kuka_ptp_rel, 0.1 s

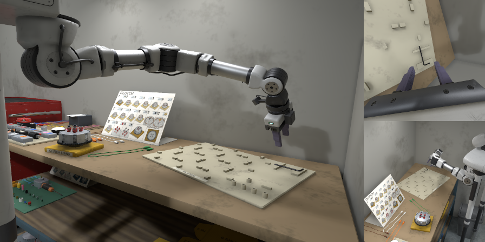R joints -9 101 106 78 109 70 11, 892 -269 139, 53 7 -85, 84 4 53, 50. Torso joints 680. Base. Camera 114 -636 299, 64 75 -14, 76 -65 4

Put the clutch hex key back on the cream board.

END
